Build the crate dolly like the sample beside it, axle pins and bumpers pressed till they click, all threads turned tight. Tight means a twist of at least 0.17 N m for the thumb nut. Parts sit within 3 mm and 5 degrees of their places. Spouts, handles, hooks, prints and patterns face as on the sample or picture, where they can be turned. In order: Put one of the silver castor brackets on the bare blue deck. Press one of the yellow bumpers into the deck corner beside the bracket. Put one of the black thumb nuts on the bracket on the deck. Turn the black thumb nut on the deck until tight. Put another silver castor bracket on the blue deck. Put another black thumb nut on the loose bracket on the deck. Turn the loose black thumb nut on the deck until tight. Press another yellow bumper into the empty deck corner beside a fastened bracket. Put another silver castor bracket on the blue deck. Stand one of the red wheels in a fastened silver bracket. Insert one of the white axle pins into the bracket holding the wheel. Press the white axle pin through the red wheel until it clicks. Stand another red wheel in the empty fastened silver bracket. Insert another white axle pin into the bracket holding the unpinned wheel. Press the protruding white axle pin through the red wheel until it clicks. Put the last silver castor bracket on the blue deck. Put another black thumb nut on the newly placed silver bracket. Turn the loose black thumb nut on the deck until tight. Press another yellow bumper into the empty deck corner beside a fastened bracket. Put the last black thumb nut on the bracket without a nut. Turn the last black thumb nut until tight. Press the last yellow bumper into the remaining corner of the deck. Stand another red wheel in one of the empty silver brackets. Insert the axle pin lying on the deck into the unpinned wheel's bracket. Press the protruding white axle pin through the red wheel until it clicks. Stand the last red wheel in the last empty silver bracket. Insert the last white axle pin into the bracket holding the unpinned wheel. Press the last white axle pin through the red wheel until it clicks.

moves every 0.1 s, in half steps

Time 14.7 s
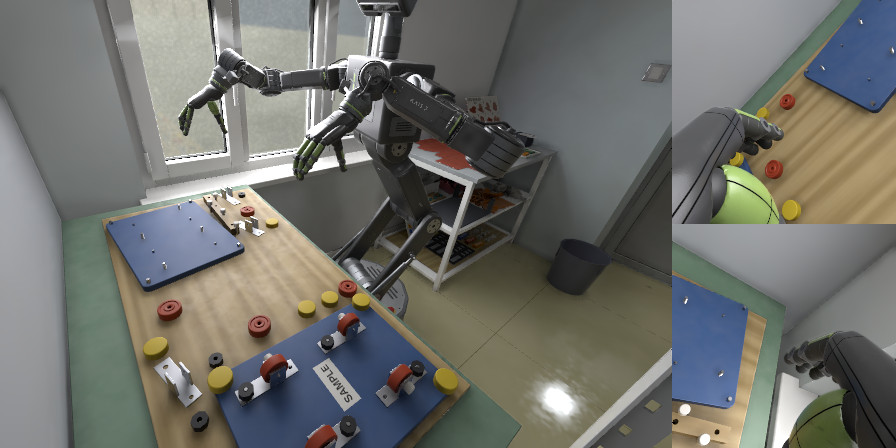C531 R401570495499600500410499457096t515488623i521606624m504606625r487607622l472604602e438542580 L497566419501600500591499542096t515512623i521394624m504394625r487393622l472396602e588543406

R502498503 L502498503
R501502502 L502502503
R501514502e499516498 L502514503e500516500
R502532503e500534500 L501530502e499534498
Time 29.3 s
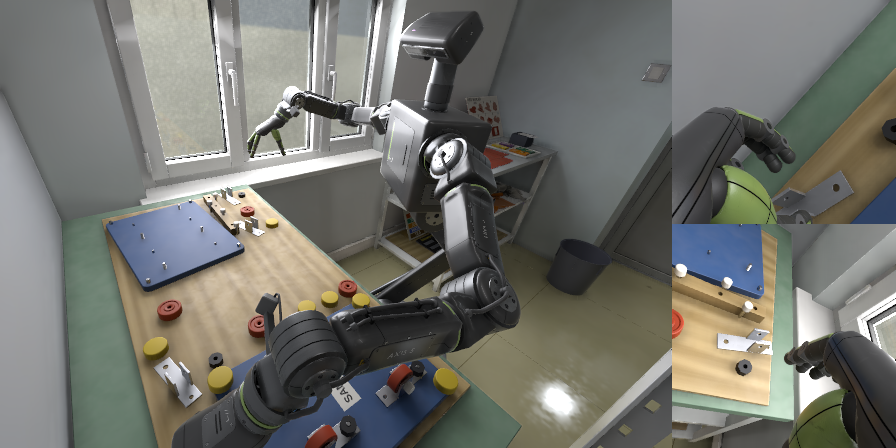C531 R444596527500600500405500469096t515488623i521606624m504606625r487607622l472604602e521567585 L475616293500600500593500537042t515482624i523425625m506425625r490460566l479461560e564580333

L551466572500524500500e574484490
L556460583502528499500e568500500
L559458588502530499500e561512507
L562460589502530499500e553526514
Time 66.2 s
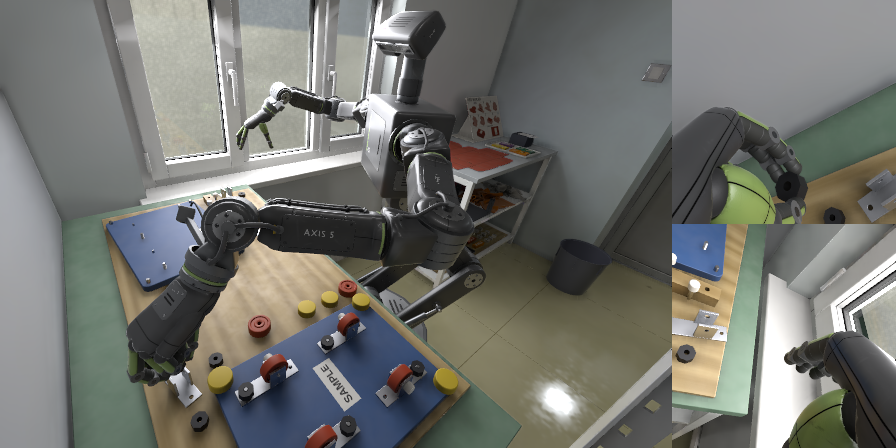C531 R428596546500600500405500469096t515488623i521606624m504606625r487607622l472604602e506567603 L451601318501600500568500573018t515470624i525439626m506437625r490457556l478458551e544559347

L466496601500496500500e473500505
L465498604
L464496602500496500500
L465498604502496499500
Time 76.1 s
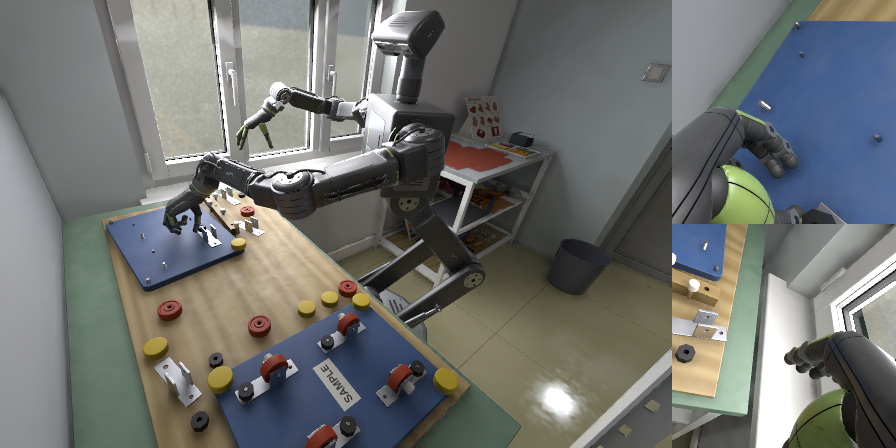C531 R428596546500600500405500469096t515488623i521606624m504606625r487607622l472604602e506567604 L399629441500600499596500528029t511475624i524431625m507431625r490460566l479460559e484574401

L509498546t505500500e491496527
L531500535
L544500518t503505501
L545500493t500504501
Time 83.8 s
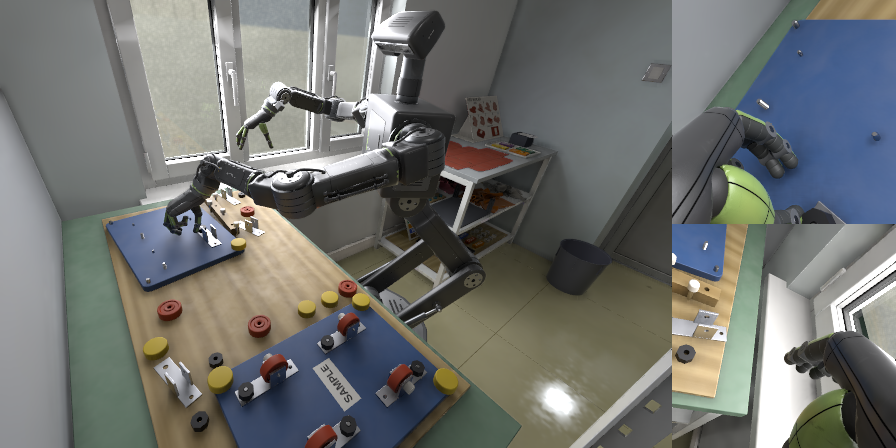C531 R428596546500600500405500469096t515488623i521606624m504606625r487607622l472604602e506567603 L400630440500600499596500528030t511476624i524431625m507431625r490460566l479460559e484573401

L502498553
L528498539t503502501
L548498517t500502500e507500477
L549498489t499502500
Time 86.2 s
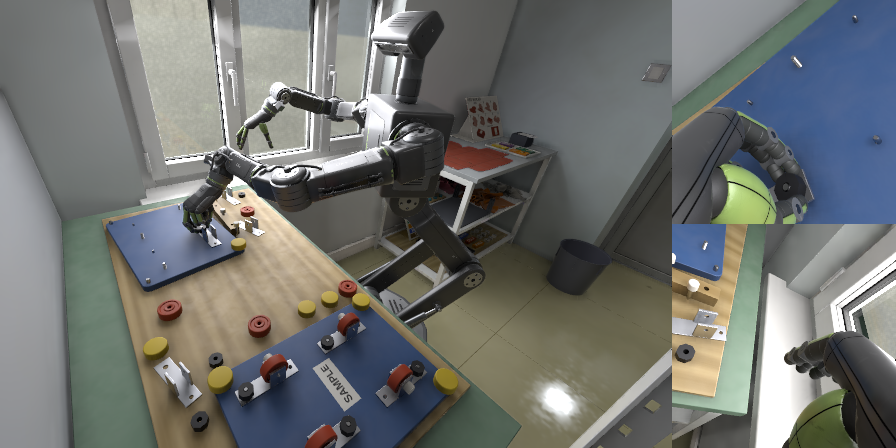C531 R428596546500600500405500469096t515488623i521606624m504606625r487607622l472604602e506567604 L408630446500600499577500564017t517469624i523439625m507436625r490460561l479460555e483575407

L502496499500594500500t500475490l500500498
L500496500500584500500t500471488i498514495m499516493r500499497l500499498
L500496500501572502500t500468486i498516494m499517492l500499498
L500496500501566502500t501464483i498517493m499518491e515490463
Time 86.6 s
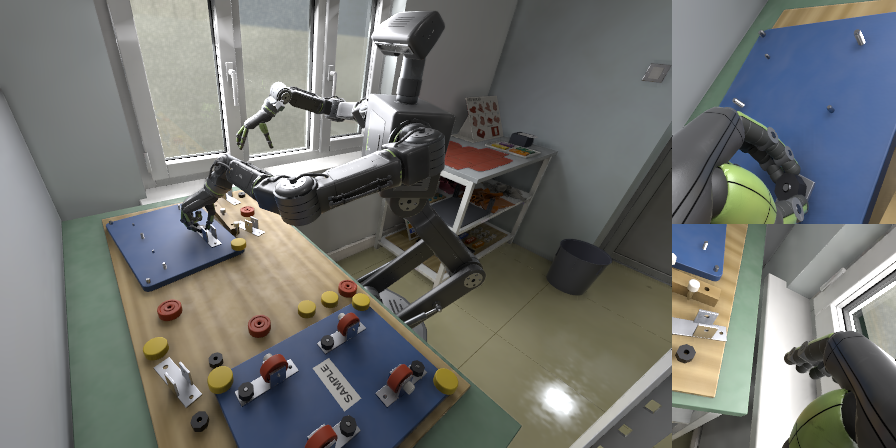C531 R428596546500600500405500469096t515488623i521606624m504606625r487607622l472604602e506567604 L408630446500600499600500506017t517470624i523439625m506437625r490459557l479459552e488574393

L500496500501560502500r499499499l500499499
L498496501501536502500t500465483
L498496501501512502500r500499499
hold
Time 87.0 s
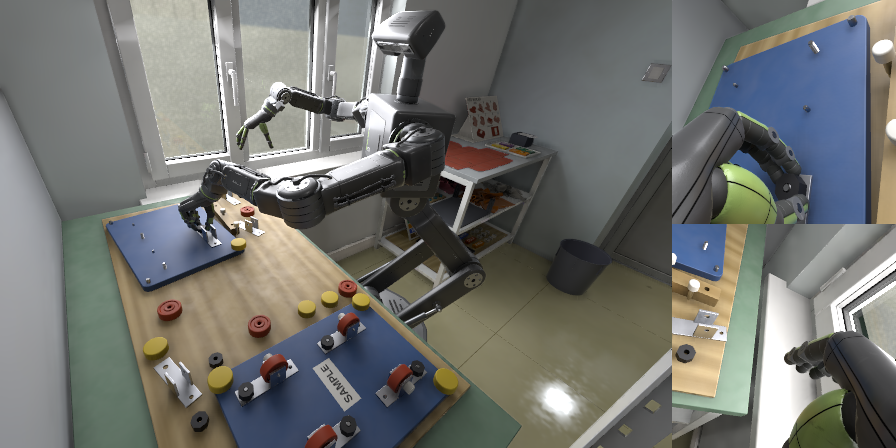C531 R428596546500600500405500469096t515488623i521606624m504606625r487607622l472604602e506567604 L409630446500600499598500478016t518470624i524440625m506438625r490458556l478458551e489573389

Lt498466484i497515494m499516492r500498499
L498496501500498500500t498473490i498511496m499512495r500499500
L498496501500486500500t499491498i499504499m500504499
L500496500500470500500t500501500i500499500m501499500r500501500
L500496500501462502500t501502500i500497500m501497500r500501500
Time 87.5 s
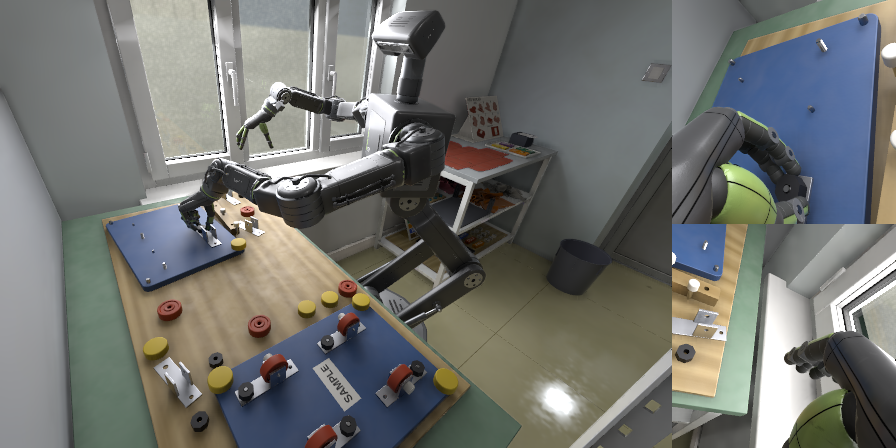C531 R428596546500600500405500469096t515488623i521606624m504606625r487607622l472604602e506567604 L408630446500600499599500488019t517472625i524440625m506437626r490458556l478458551e489573390

L500498500501464502500t501504499i500495500m500495499
L502498499500476500500t500503499i500493500m500494499r500501504l501502502
L502498496500482500500t499502500m500497500l501503503
L502498496500462500500t498501501r500501507l500502505
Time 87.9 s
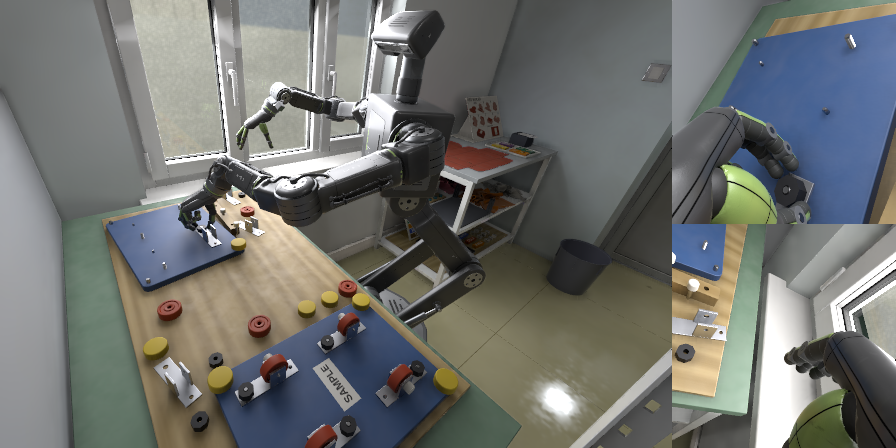C531 R428596546500600500405500469096t515488623i521606624m504606625r487607622l472604602e506567604 L408630446499600499600501507029t517476624i524433625m506431625r490459559l479460553e488574393

L503498498500436500500i500499501e480500548
L502498499500420500500t499499500r500500504l500501503
L502496499500418500500t499494499i500504500m500505500r500500503l501500504
L503498498500418500500t499494500i500506500m500510500
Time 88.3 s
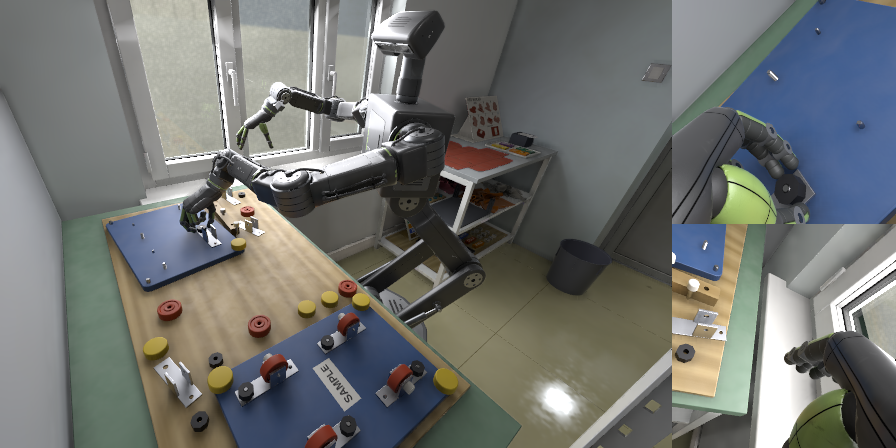C531 R428596547500600500405500469096t515488623i521606624m504606625r487607622l472604602e506567604 L408630446500600500582500558027t515475624i524433626m506432625r490460565l479462558e483575405

L503498498500424500500i500506500m500505500
L503498498500452500500t500501500i500505500m500499500
L504500500500482500500t502493498i499503499m500505498
Lt503478493i498509497m500513495r500500498l500500498
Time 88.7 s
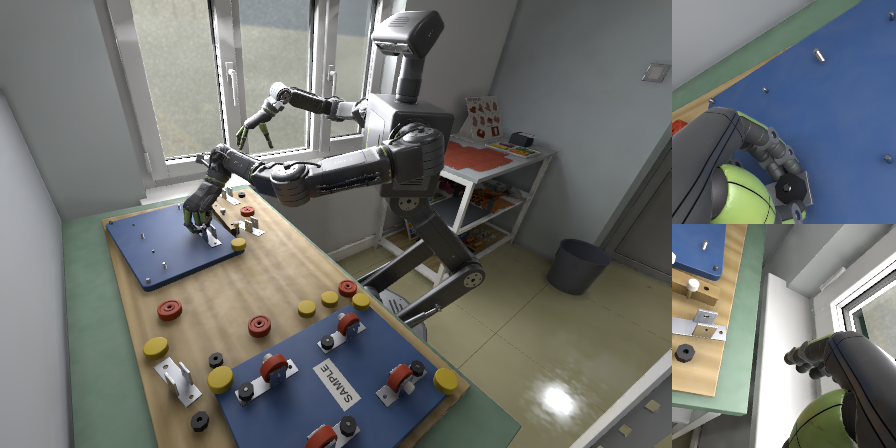C531 R428596546500600500405500469096t515488623i521606624m504606625r487607622l472604602e506567603 L408629446500600500555501583021t514472624i524438626m506435626r490460566l479461560e481575417

Lt504472490i497513495m499516493r500500497l500500497
Lt504470488i497515494m499517492
L503498498500506500500t505467486i497517494m499518492r500500497l501500497e497492495
L503496498500532500500t506465484i497518493m499520491r500500497
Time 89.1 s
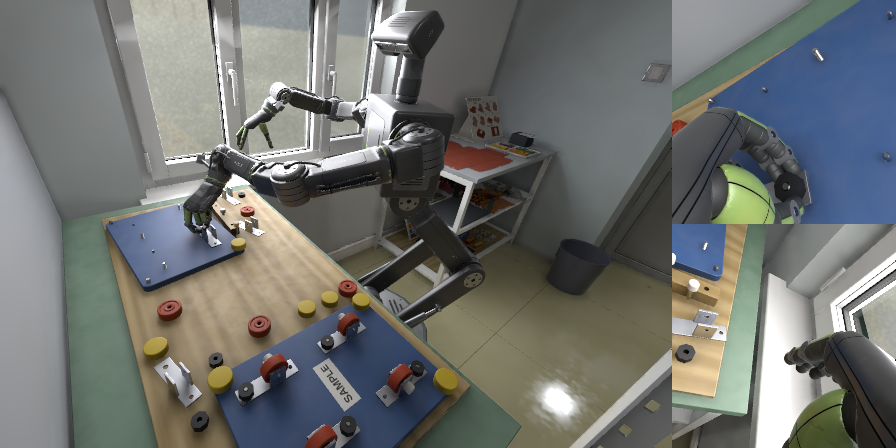C531 R428596546500600500405500469096t515488623i521606624m504606625r487607622l472604602e506567604 L408630446500600499557501582017t514469624i524438625m506436625r491460563l479461557e481575416

L502496499500560500500l501499498
L502498499500564500500t504472488i498515494m500516493r499500497l500500498
L502496499500554500500t500476490i498513495m502513494l500500498
L500496500500532500500t497474489r500499497l500500498
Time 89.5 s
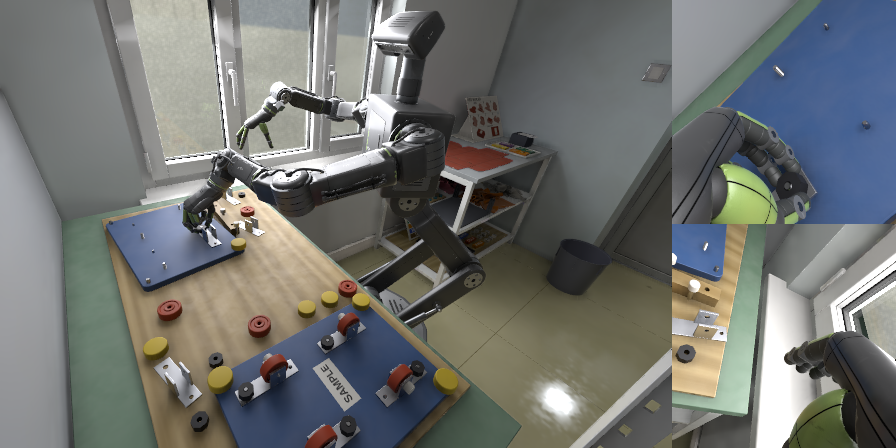C531 R428596546500600500405500469096t515488623i521606624m504606625r487607622l472604602e506567603 L409630445500600499585501552016t520469624i524438625m504439625r490460559l479461554e484575403

Lt496470487i497516493m501514493l500499498
Lt496467485i497518493m501516492r500499498
Lt496465484r499499499l500499499
L501496502501502502500i497518493m500517492r499499499l500499499
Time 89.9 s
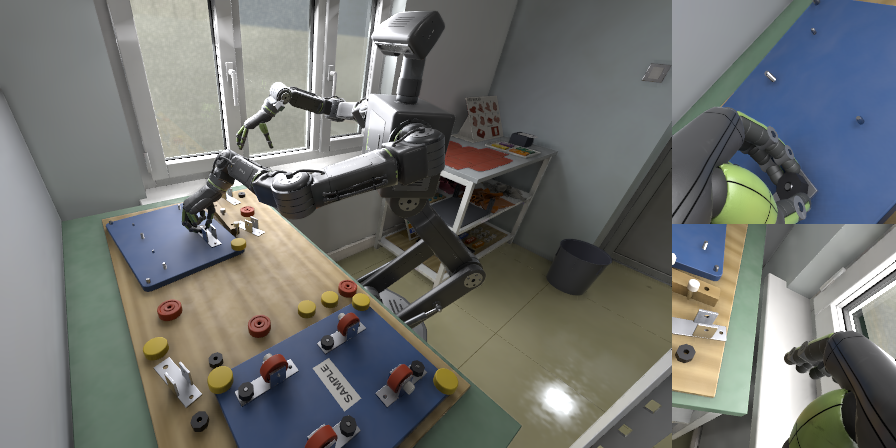C531 R428596546500600500405500469096t515488623i521606624m504606625r487607622l472604602e506567604 L408630445500600499588500548016t520469624i524439625m506438625r490459557l479459552e484575402

L501496502501516502500
L501496502500528500500
L501496502500530500500t495466484r500498499e507492477
L500496500500526500500
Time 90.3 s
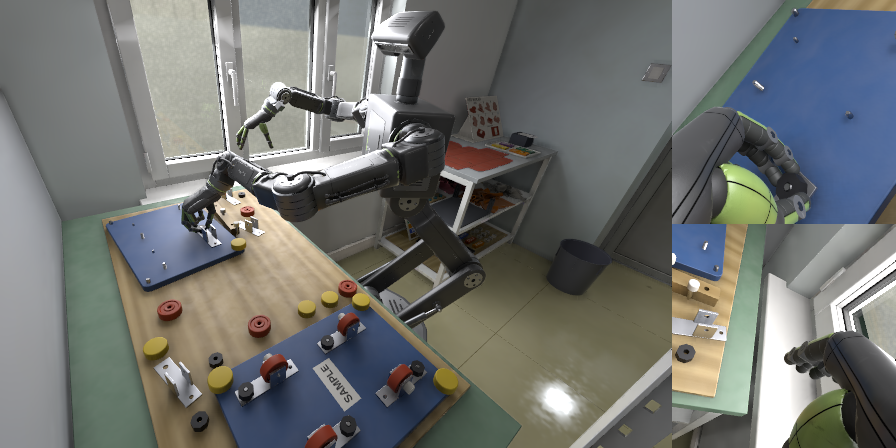C531 R428596546500600500405500469096t515488623i521606624m504606625r487607622l472604602e506567604 L408630446500600499594501533016t520469624i523439625m504438625r490458556l478459551e486574398

L500498500502516499500t493466484l500499500
hold
hold
L500496500501516502500t492467484i498516493m501516492
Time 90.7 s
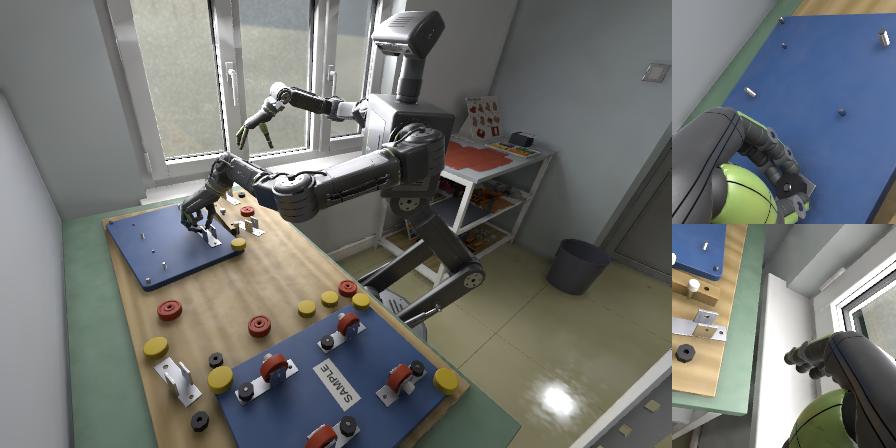C531 R428596546500600500405500469096t515488623i521606624m504606625r487607622l472604602e506567604 L408630446500600499596500527015t520469624i523439625m504439625r490457556l478458551e486574397

L501496502501530502500
L500496500501532502500t490467484
L500496500500526500500
L500496500500516500500t490466483i498517493
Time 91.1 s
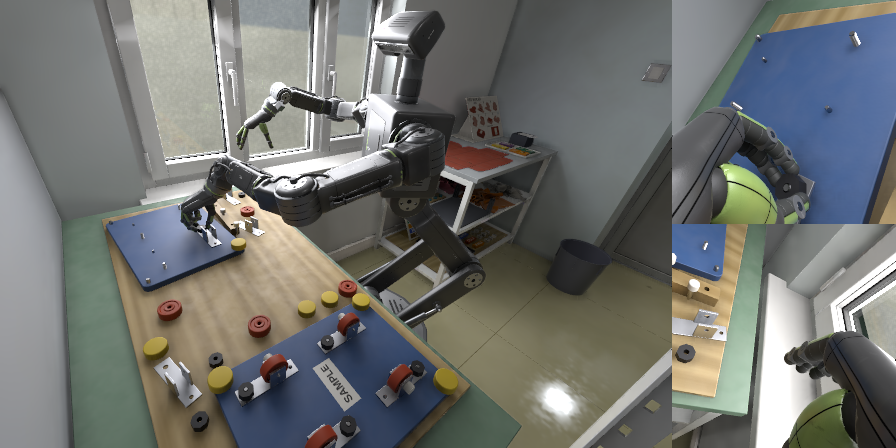C531 R428596546500600500405500469096t515488623i521606624m504606625r487607622l472604602e506567604 L408630446500600499600500507015t520469624i523439625m504439625r490457556l478458551e488574393

hold
hold
L500496500501516502500
L500496500501530502500
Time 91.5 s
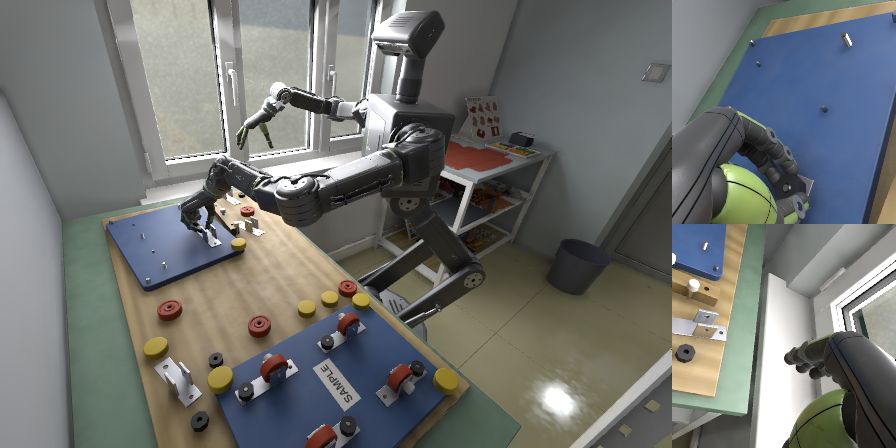C531 R428596546500600500405500469096t515488623i521606624m504606625r487607622l472604602e506567604 L408630446500600499600500500015t520469624i522439625m504439625r490457556l478458551e488574392

L500496500500532500500
L500496500500526500500
L500496500500516500500
hold
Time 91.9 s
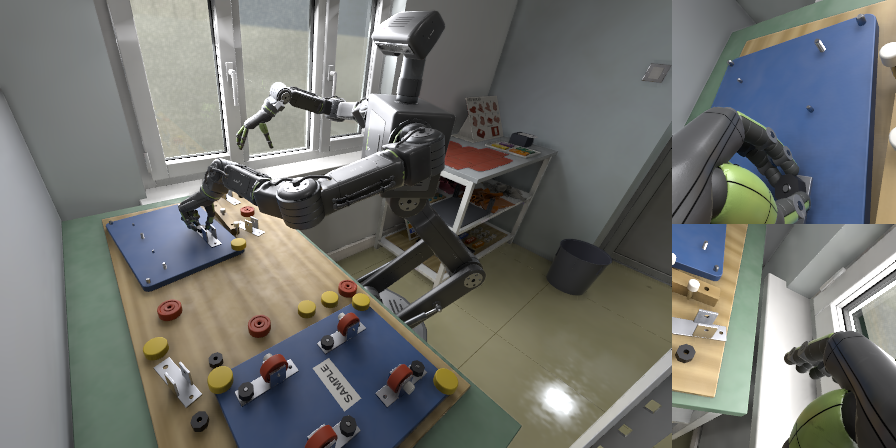C531 R428596546500600500405500469096t515488623i521606624m504606625r487607622l472604602e506567604 L408630446500600499599500483014t520468624i522439625m503440625r490457556l478458551e489574390

hold
L500496500501490502500t495473489i499513495m502513493e496496505
L500496500501476502500t496491497i500504498m501504498
L500496500500470500500t500501500i500499500m499499500
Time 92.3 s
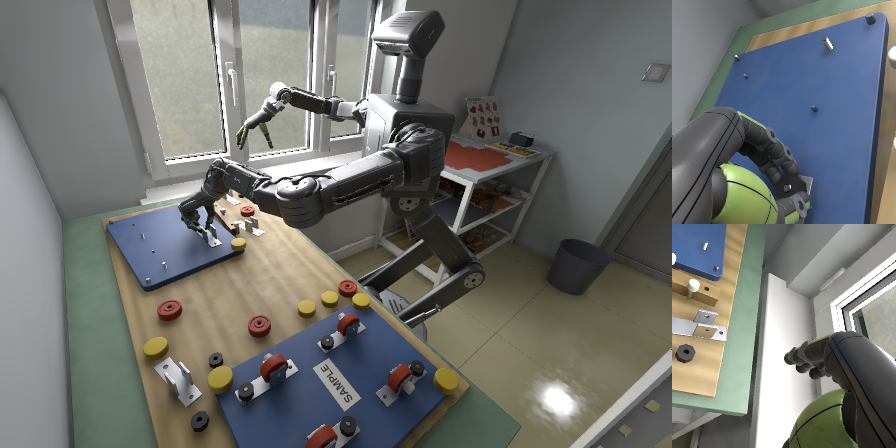C531 R428596546500600500405500469096t515488623i521606624m504606625r487607622l472604602e506567604 L408630446499600499600501491016t521469624i522439624m505439625r490457556l478458551e489573391

L500496500502470499500t499503500i500497500m499497500
L500498500500480500500t500504500i499495501m499496500
L502498499500494500500t498505500i500493501m501492500r500502503l501502503
Lt496505500i501495500m502494500r500501503l500501503
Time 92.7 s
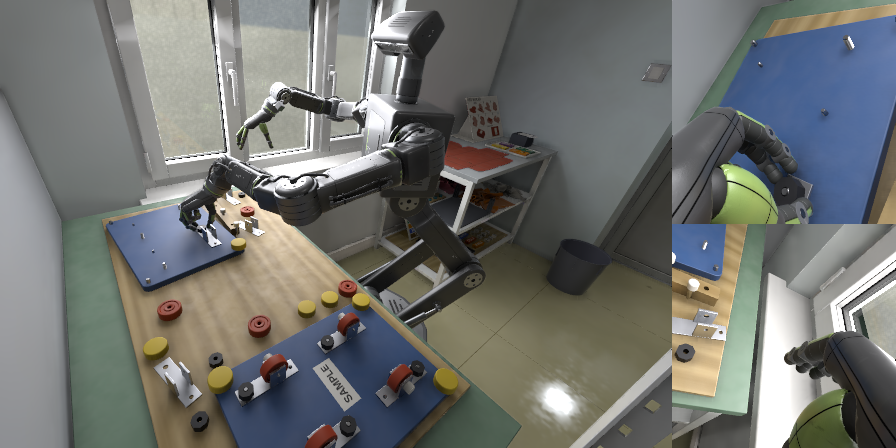C531 R428596547500600500405500469096t515488623i521606624m504606625r487607622l472604602e506567604 L408630447500600499600500505026t520474624i522434625m503434625r490457557l478458552e487574393

L502498496500498500500t496502500r500502506l500501504
L503488498i501499500m502499500r500501503l500501502
L503478498l501502504
L503468498500504500500r500500502
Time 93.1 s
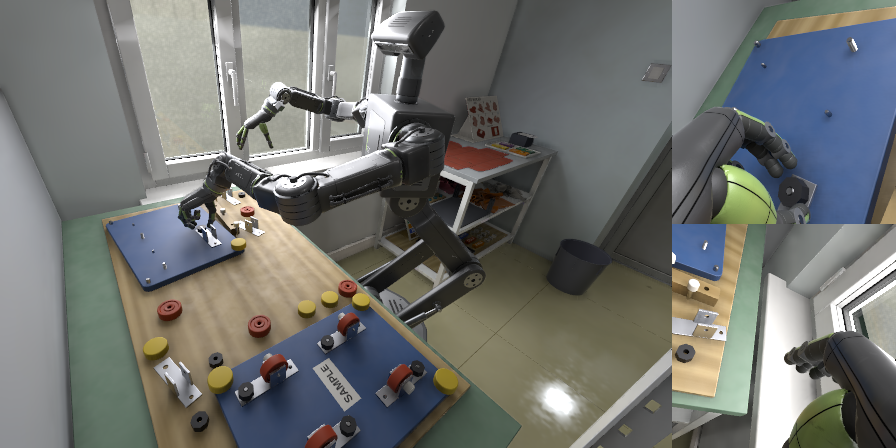C531 R428596546500600500405500469096t515488623i521606624m504606625r487607622l472604602e506567604 L408627446500600499600500506031t516477624i523431625m506430625r490459561l478460556e487573393

L506464499500508500500t499505500i500494500m500494500l501501503
L510464501500512500500r500500502e500478488
L514468503500518500500r500500502l500500501
L517478504500526500500r500500502
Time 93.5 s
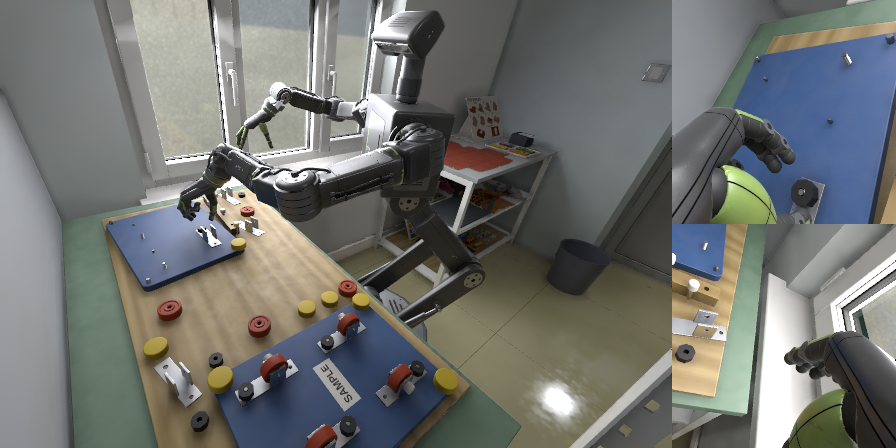C531 R428596546500600500405500469096t515488623i521606624m504606625r487607622l472604602e506567604 L410621447500600499600500497041t515481624i523425625m506425625r490459564l479461559e488569390

L519488505500532500500
L521494504500534500500r500501501
L520498506500536500500r500501501
L522498505500536500500
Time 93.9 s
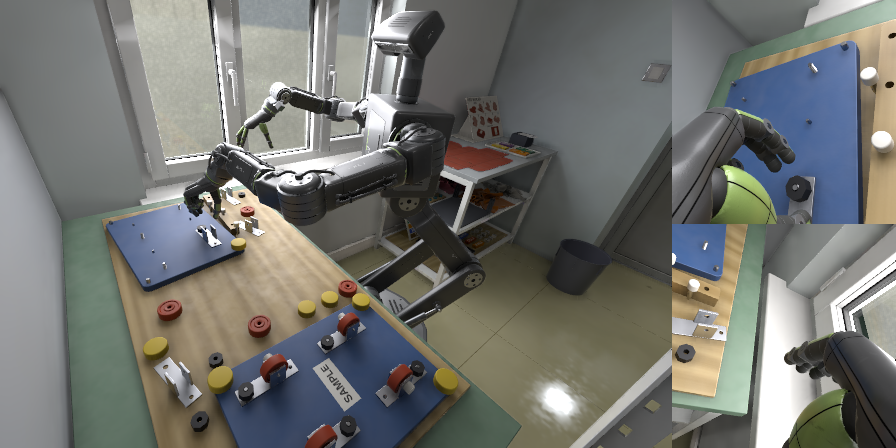C531 R428596546500600500405500469096t515488623i521606624m504606625r487607622l472604602e506567604 L414619448500600499596500472042t515481624i523425625m506424625r490460566l478461559e490569385

L523498507502536499500
L522498505502536499500
L522498505500538500500
L522498505500538500500e507496489
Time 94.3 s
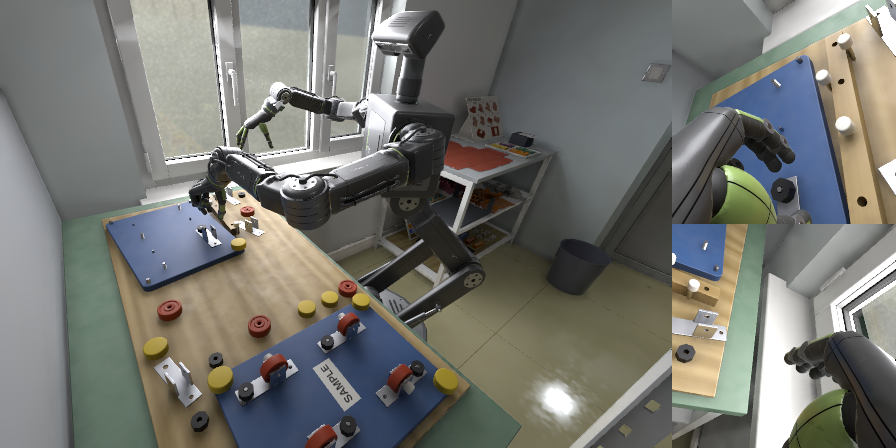C531 R428596546500600500405500469096t515488623i521606624m504606625r487607622l472604602e506567604 L418619450500600499584500446042t515482624i523425625m506424625r490460566l478461559e492569382

L521498504500536500500e505496492
L521498504500536500500e502500496
L523500507500536500500
L523500507500536500500
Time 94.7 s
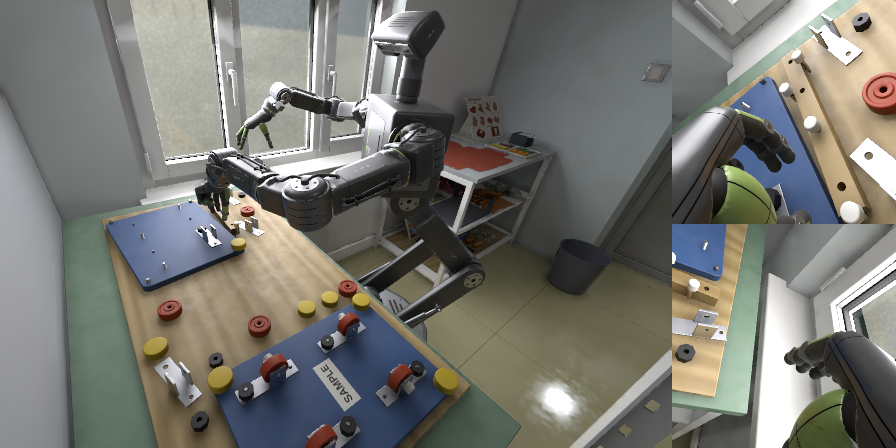C531 R428596546500600500405500469096t515488623i521606624m504606625r487607622l472604602e506567604 L423620451500600499567500425042t515482624i523425625m506424625r490460566l478461559e493569381

L522498505500538500500
L522498505500538500500
L522498505500536500500
L523498507500536500500
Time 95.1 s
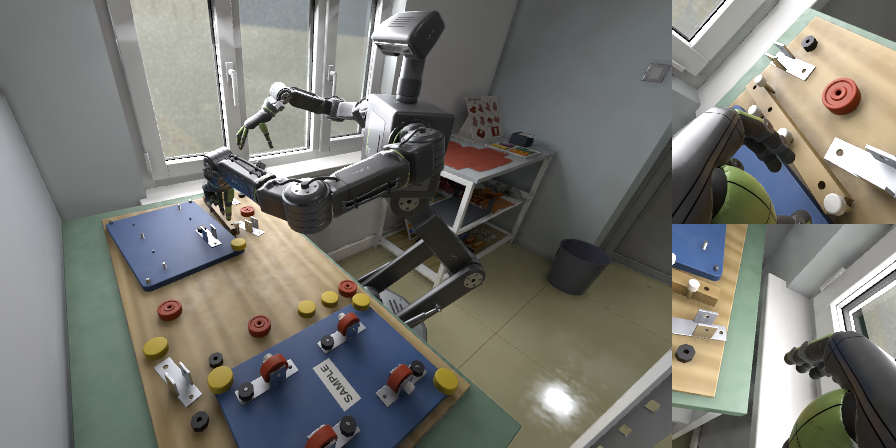C531 R428596546500600500405500469096t515488623i521606624m504606625r487607622l472604602e506567604 L427619453500600499543500410042t515482624i523425625m506424625r490460566l478461559e493571382

L522498505500538500500
L522498505500538500500
L522498505500536500500
L522500505500536500500
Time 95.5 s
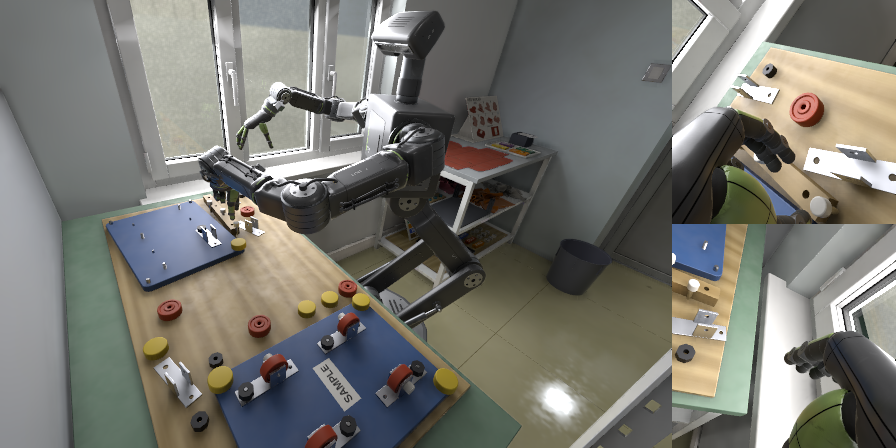C531 R428596546500600500405500469096t515488623i521606624m504606625r487607622l472604602e506567604 L431619454499600500517500401042t515482624i523425625m506424625r490460566l478461559e492572384

L522498505500536500500
L522498505499536498500e488496519
L522498505499536498500e486494520
L522498505500536500500e488496519
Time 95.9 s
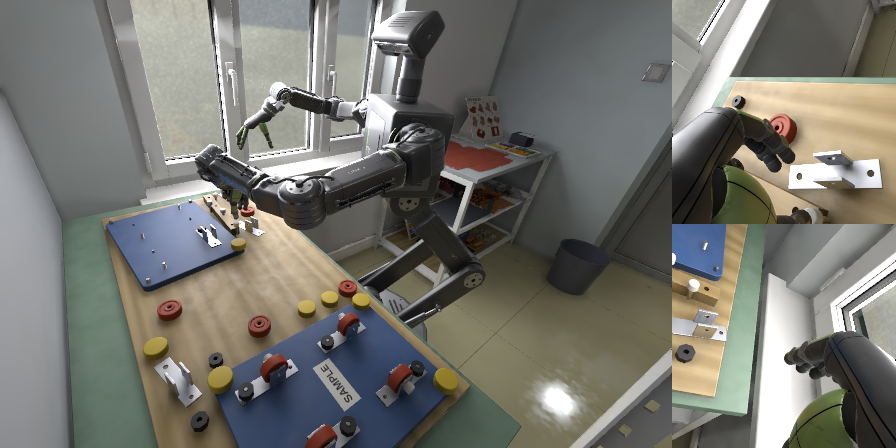C531 R428596546500600500405500469096t515488623i521606624m504606625r487607622l472604602e506567604 L436619456500600500489500401042t515482624i523425625m506424625r490460566l478461559e490572388

L522500505500538500500
L522498505500538500500
L522498505500534500500
L520498506500530500500
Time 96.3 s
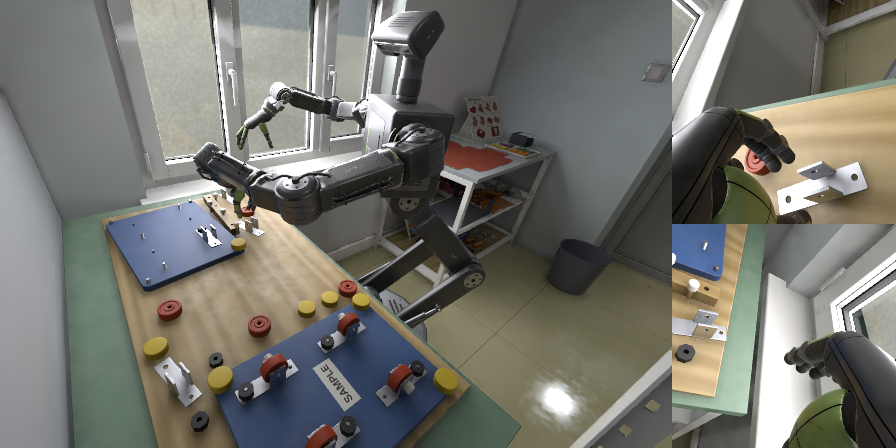C531 R428596546500600500405500469096t515488623i521606624m504606625r487607622l472604602e506567604 L440620457500600500462500407042t515482624i523425625m506424625r490460566l478461559e488572392

L517498504500526500500
L514498503500522500500
L510498501500516500500
hold
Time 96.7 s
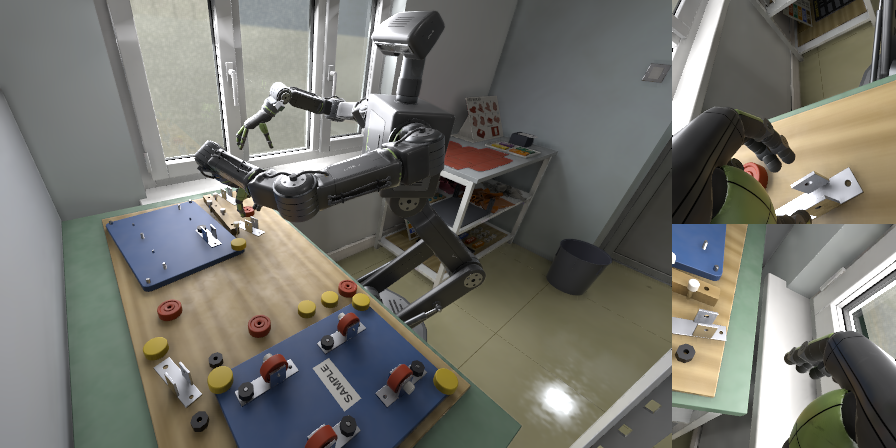C531 R428596546500600500405500469096t515488623i521606624m504606625r487607622l472604602e506567604 L443620458500600500447500415042t515482624i523425625m506424625r490460566l478461559e486572395

hold
hold
L503506498
L504516500
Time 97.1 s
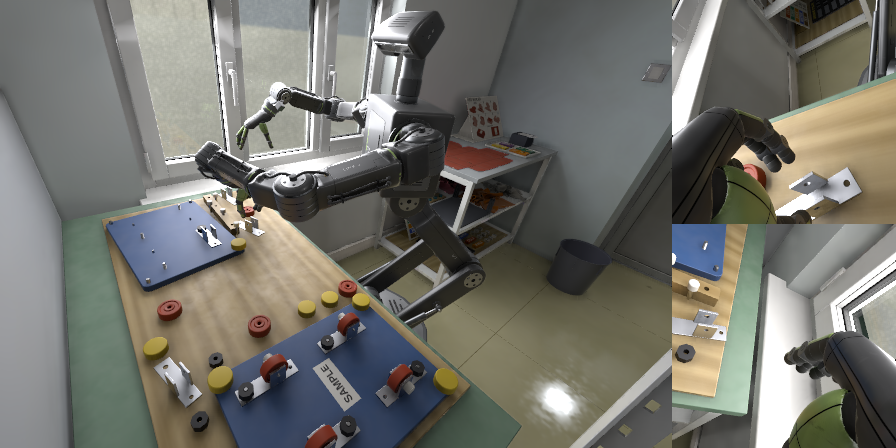C531 R428596546500600500405500469096t515488623i521606624m504606625r487607622l472604602e506567604 L443621458500600500447500415042t515482624i523425625m506424625r490460566l478461559e486572395

L504526500500502500500
L504530500
L503532498
L502530499
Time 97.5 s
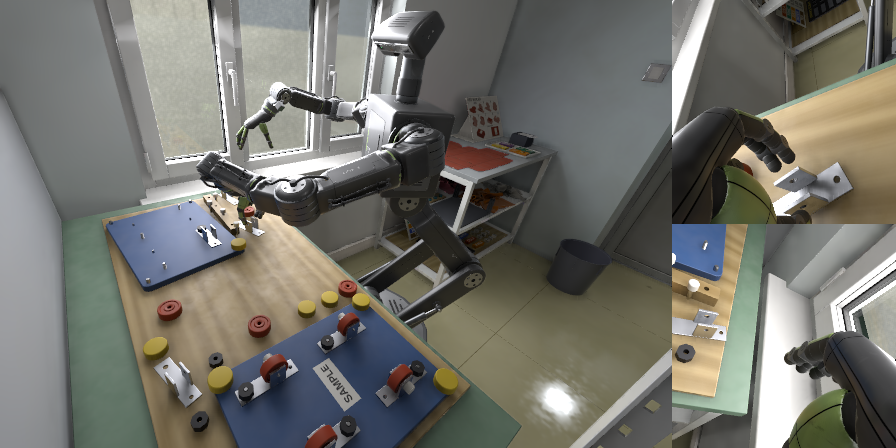C531 R428596546500600500405500469096t515488623i521606624m504606625r487607622l472604602e506567604 L444628458500600500446500416042t515482624i523425625m506424625r490460566l478461559e487576396

L502522499
L502514499
L502506499
hold
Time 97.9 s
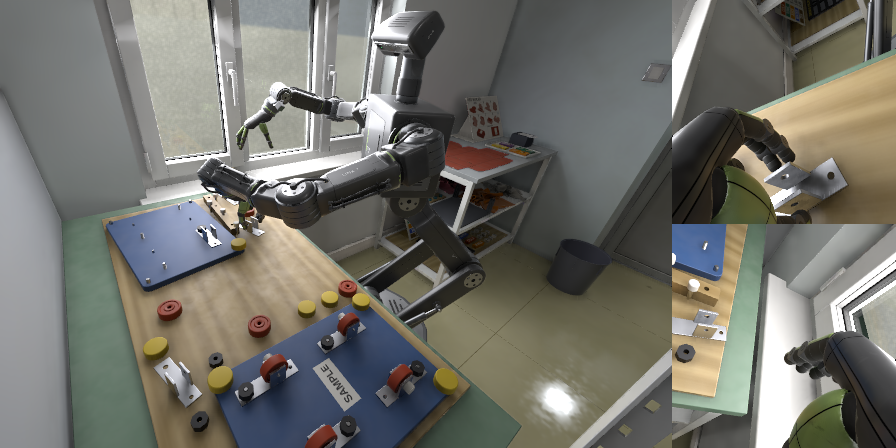C531 R428596546500600500405500469096t515488623i521606624m504606625r487607622l472604602e506567604 L443631459500600500446500416042t515482624i523425625m506424625r490460566l478461559e487578397

hold
L503498498t500496500i500504500m500505500
Le496492500
Lt500496500i500504500m500505500
Lt500497500i500504500m500505500
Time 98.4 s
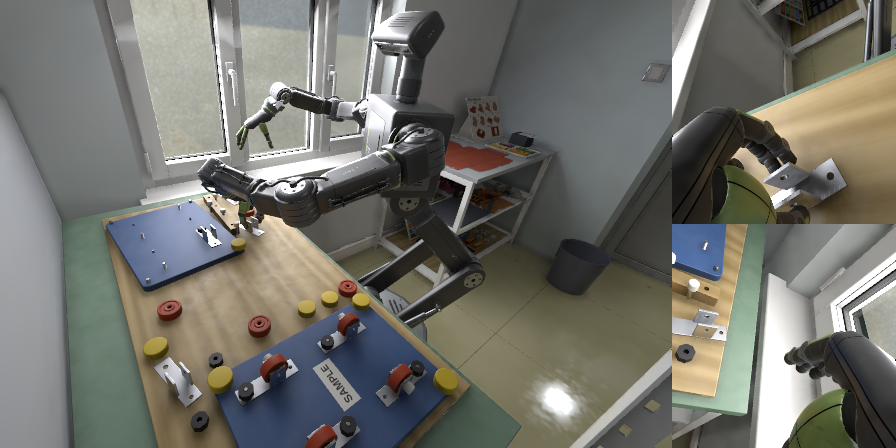C531 R428596546500600500405500469096t515488623i521606624m504606625r487607622l472604602e506567604 L444631459500600500446500416033t515478624i523429625m506430625r490460566l478461559e487577396

Lt500497500i500504500m500505500
Lt500497500i500504500m500505500
Lt500497500i500504500m500505500
Lt500501500i500504500m500499500
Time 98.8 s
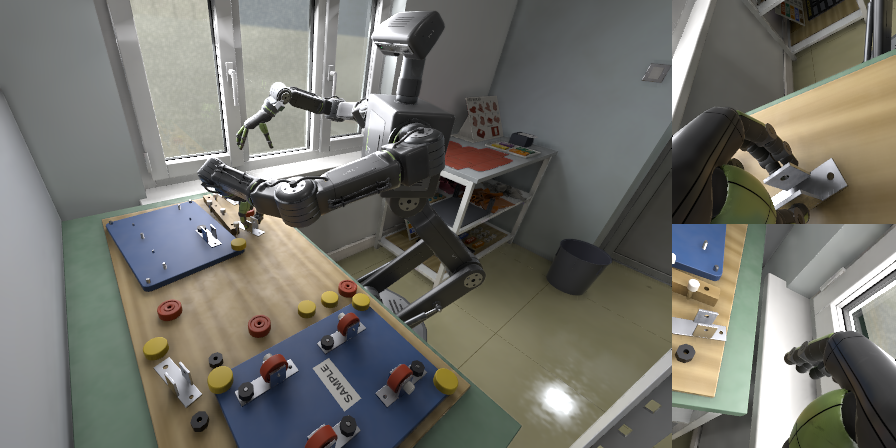C531 R428596546500600500405500469096t515488623i521606624m504606625r487607622l472604602e506567604 L444631459500600500446500416028t515476624i523433625m506434626r490460566l478461559e487577396

Lt500499500i501500500m500501500
Lt501486497i500505499m500507498r500500499l501499499
Lt503472492i499511497m500513495r500500497l501499498
Lt504465486i498516494m499517492l501500497
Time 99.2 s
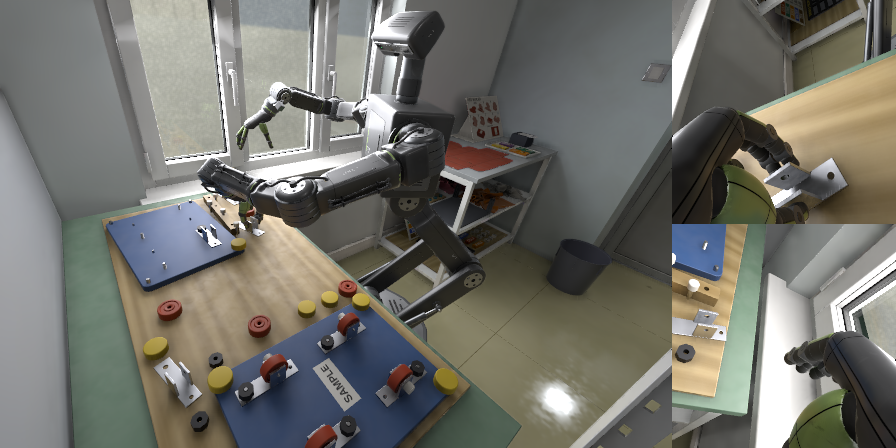C531 R428596546500600500405500469096t515488623i521606624m504606625r487607622l472604602e506567604 L444631458500600500446500416025t515474624i524434625m506435626r490460565l479461558e487577396

Lt503467487r500500497l501500497
Lt503466487i497518494m499518492r500500497
Lr500500497l500500498
Lr500500497l500500498
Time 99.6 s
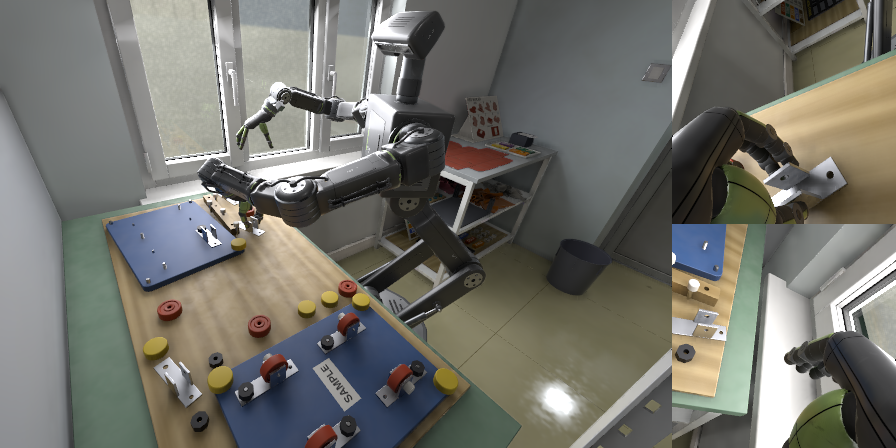C531 R428596546500600500405500469096t515488623i521606624m504606625r487607622l472604602e506567604 L444630459500600500446500416024t515474624i523435625m505435625r490460561l479461555e487576396

hold
L502494499t503466486i498517494r500499497l500499498
L502484499500500500500
L501470497500498500500
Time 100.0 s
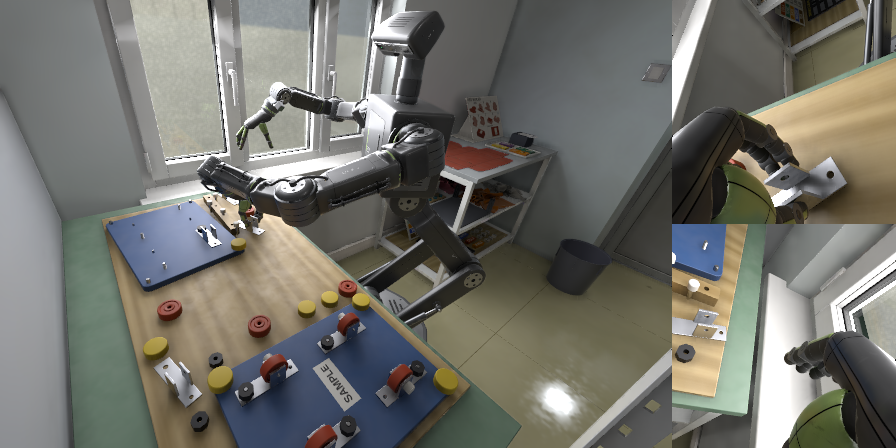C531 R428596546500600500405500469096t515488623i521606624m504606625r487607622l472604602e506567603 L444630458500600500446500416024t515474624i524435625m505436625r490460558l479460552e487576396

L500458496500496500500r500499499l500499499
L496448493500490500500
L491444489500484500500
L489444486500476500500r499499499l500499499
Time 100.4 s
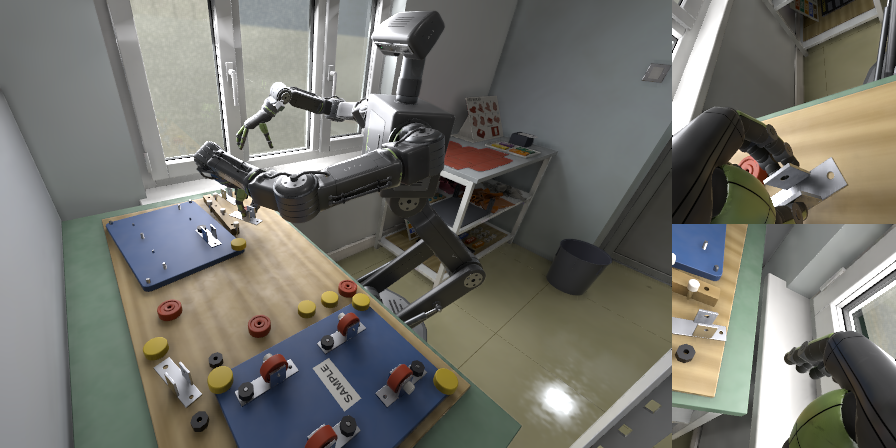C531 R428596546500600500405500469096t515488623i521606624m504606625r487607622l472604602e506567604 L442618457500600499454500411024t515474624i524435625m505435625r490459557l478459552e487572394

L484448482500470500500
L480452479500466500500
L479454478501464502500
L480452479501464502500e509474473
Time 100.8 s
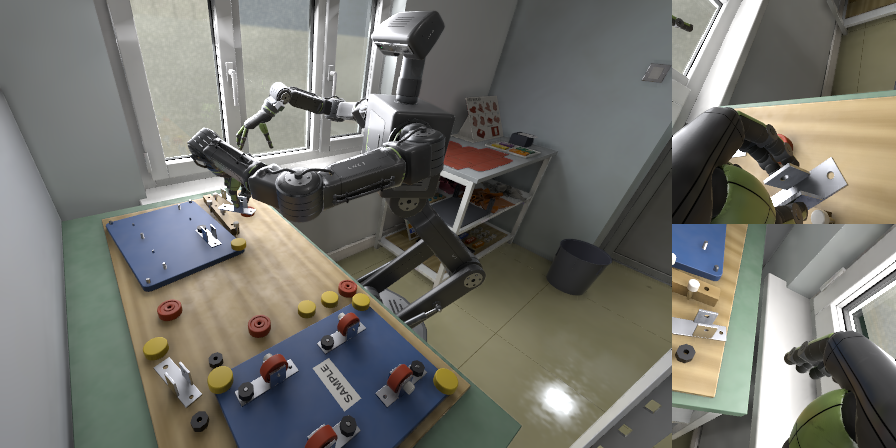C531 R428596546500600500405500469096t515488623i521606624m504606625r487607622l472604602e506567604 L437608453500600499479499402024t515474624i524435625m505435625r490458556l478458551e489568388

L479452478500464500500e509470476
L479454478500464500500
L479454478500464500500
L479454478501462502500
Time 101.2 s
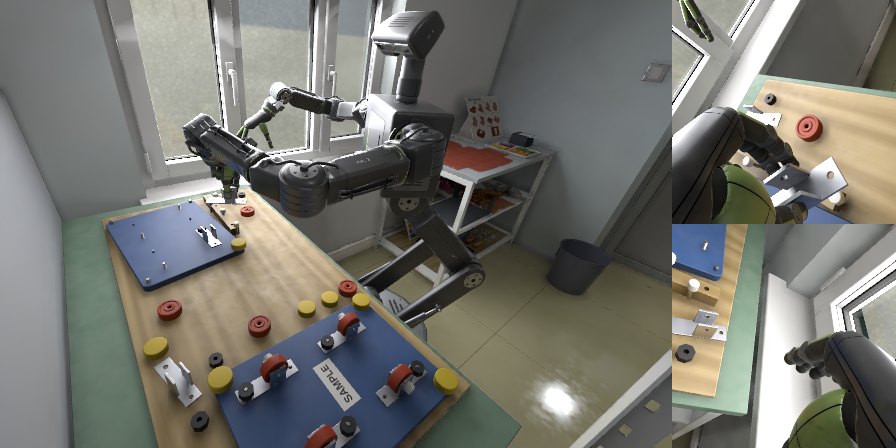C531 R428596546500600500405500469096t515488623i521606624m504606625r487607622l472604602e506567604 L432599448501600499506499400024t515474624i524435625m505435625r490458556l478458551e491562383

L480456479501462502500
L481462477500464500500
L482468478500464500500
L479478478499464503500
